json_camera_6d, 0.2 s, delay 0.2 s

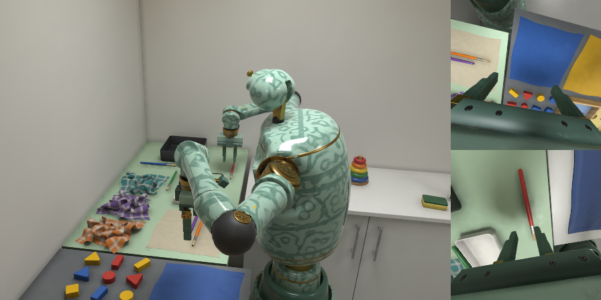R 19 42 1843, -3 92 40, 99 7 -8, 35. L -93 208 1142, -3 91 41, -14 40 -91, 110. Base. Camera 857, 3 -91 -40
{"right": {"position": [0.019, 0.042, 1.843], "rotation": [0.101, -0.395, 0.913, 0.994, 0.070, -0.080], "gripper": 0.035}, "left": {"position": [-0.093, 0.208, 1.142], "rotation": [0.989, 0.085, -0.120, -0.144, 0.397, -0.906], "gripper": 0.110}, "base": [0.000, 0.000, 0.000]}

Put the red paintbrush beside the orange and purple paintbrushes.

{"right": {"position": [0.034, 0.067, 1.886], "rotation": [0.099, -0.395, 0.913, 0.995, 0.069, -0.078], "gripper": 0.035}, "left": {"position": [-0.093, 0.208, 1.142], "rotation": [0.989, 0.086, -0.120, -0.144, 0.396, -0.907], "gripper": 0.110}, "base": [0.000, 0.000, 0.000]}
